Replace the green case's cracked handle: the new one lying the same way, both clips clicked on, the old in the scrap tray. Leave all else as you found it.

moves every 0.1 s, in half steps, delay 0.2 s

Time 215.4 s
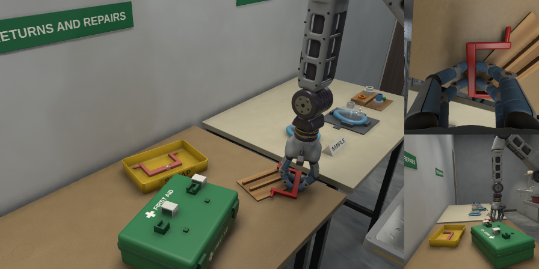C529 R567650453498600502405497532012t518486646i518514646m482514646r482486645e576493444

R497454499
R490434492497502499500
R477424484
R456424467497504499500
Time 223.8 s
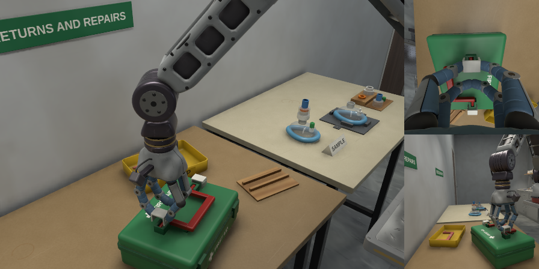C529 R481621394500600500410500544025t518480646i518521646m482505640r482496640e551495392

R502530499500502500500
R502528499
R502528499
R503526501
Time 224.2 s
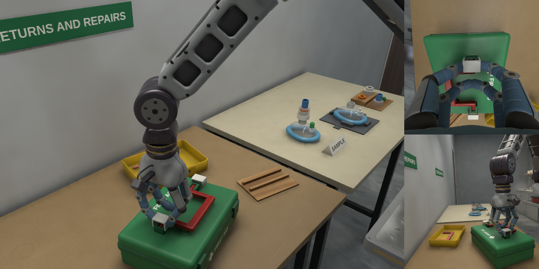C529 R481624394500600500410500544025t518480646i518521646m482505640r482496640e549497392

R504530499
R504538499
hold
hold
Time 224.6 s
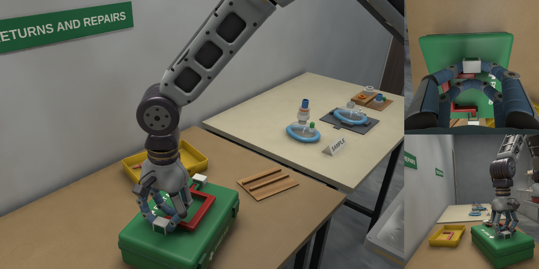C529 R481627394499600499411499545024t518481645i518521646m482505640r482496640e548498392

R502522499
R502510499
R501500497
R499494498
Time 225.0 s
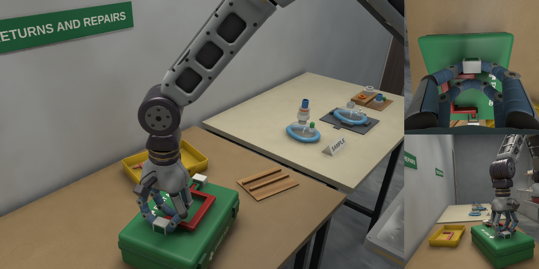C529 R481628394498600498411499545024t518481645i518521645m482505640r482496640e548498393

R499494498
hold
hold
R499498498t500522491i500468485m500480488r500520488
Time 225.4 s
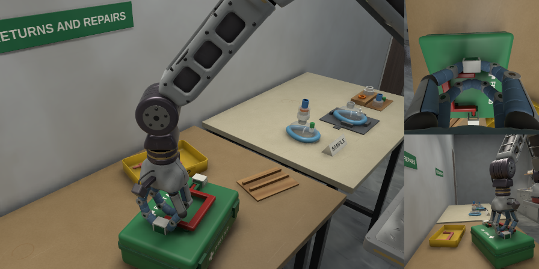C529 R481627394500600500411500545025t518481645i518521646m482505640r482496640e548498392

Rt499500500i500499500m500499500r500501500
Rt500499500i500500501m500500501r500500501
R499500498i500500501m500500499r500500499
Rt501500499i500500499m500500499r500500499
Ri500500499m500500499r500500499
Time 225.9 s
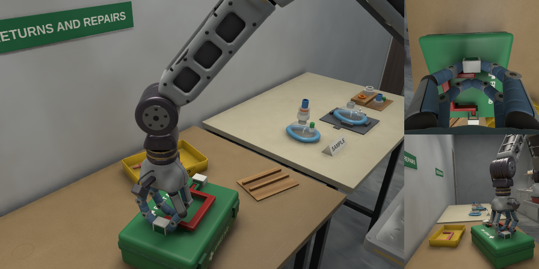C529 R481627394500600500411500545029t517478646i518523647m482506642r482494641e548498392

Rt500496500i500504499m500504500r500496500
R500496500t500490501i500508500m500516504r500484504
R500478500t500486501i500511500m500522505r500477505
R501460502t500486501i500511500m500524504r500476504
R506454508t500489501i500510500m500519502r500480502
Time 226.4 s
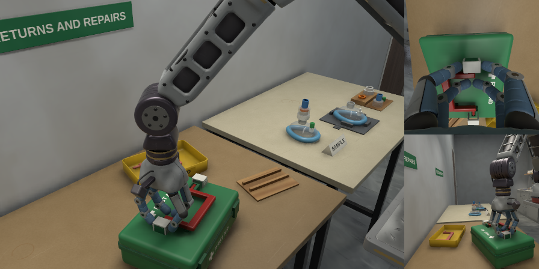C529 R481627394500600500411500545037t518474646i518527646m482512642r482489642e548498392

R510460522t500494500m500513501
R525478555t500498500
R541496586t500501500r500497500
R548504600
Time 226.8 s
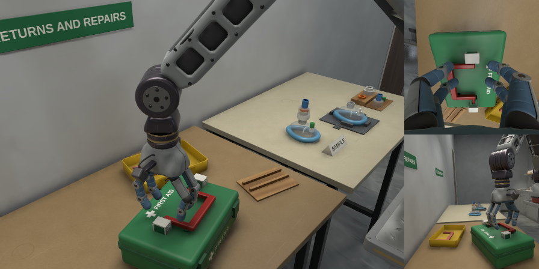C529 R482618396500600500411500545064t518459647i518539646m482536647r482463646e553493393

R549506602
R550508599
R544508591
R532506570
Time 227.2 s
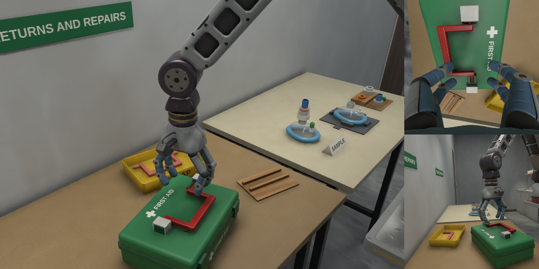C529 R492618417500600500411500545064t518460647i518540646m482539647r482461646e558489404

R521504546502498499500
R512500521
R504500507
hold
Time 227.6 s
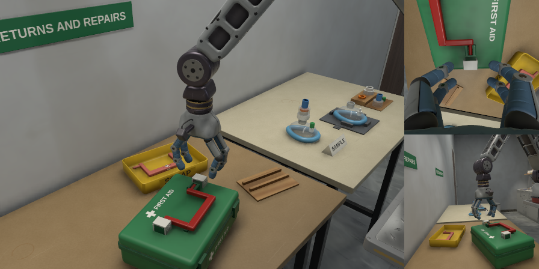C529 R499619432500600500410500544064t518460647i518540646m482539647r482461646e561488412

hold
hold
R503518501500502500500t500504500i500497500m500496500r500503500
R505534504498506501500t500507500i500493500m500493500r500507500
R505538504t500510500i500490500m500490500r500510500
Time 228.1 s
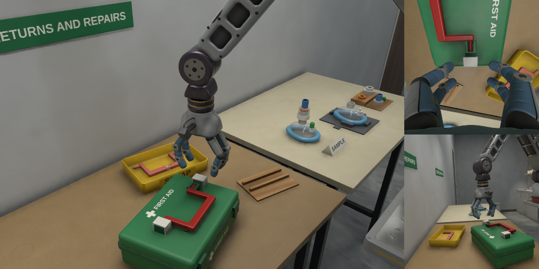C529 R500619433500600500410500544064t518460647i518540646m482539647r482461646e561488412

R504528502t500511500i500488500m500489500r500512500
R500518500t500511500i500488500m500488500r500512500
Rt500511500i500488500m500488500r500512500
Rt500511500i500488500m500488500r500511500
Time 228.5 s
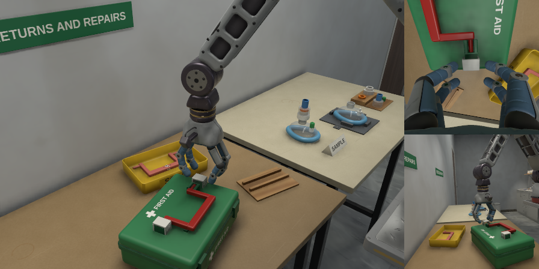C529 R501626433500600499411500546046t518470647i518531647m482531647r482469646e558491414

Rt500511500i500488500m500489500r500511500
Rt500515493i500479491m500480491r500518492
Rt500529484i500459476m500464477r500535479
Rt500539473i500447458m500457463r500542465
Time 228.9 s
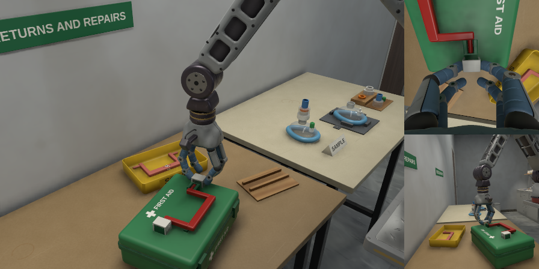C529 R501627433500600499411500546028t518479648i518523648m482517647r482483646e558492414

Rt500538476i500448461m500466472r500534473
Rt501540475i500446459m500465472r500536472
Rm500465473r500536473
hold
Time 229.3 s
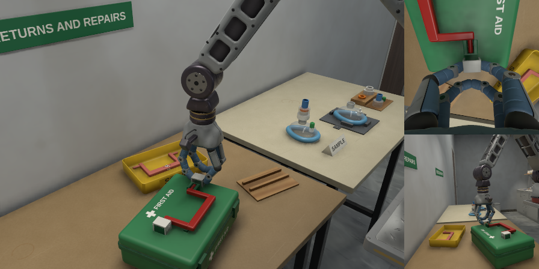C529 R501627433500600499411500546025t518481646i518521647m482504640r482495640e558492414

R500496500
R500478500
R499462498
R496466491501498502500
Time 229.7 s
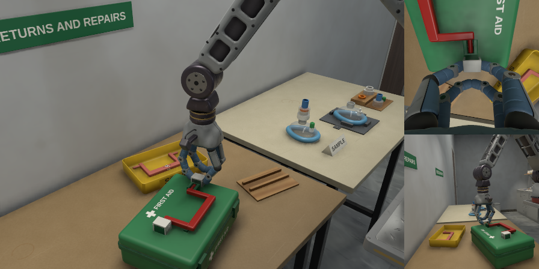C529 R501627433500600499411500546025t519481646i518522647m482504640r482495641e558492414

R491482482
R486494476500498500500
R485502474
R487504477500498500500
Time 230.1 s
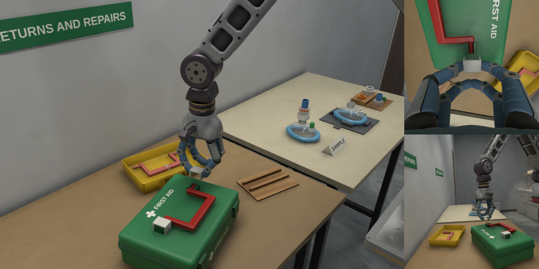C529 R500620432499600500411499546025t519481646i518522647m482504640r482495641e561488412

R490502485
R494500492
hold
hold
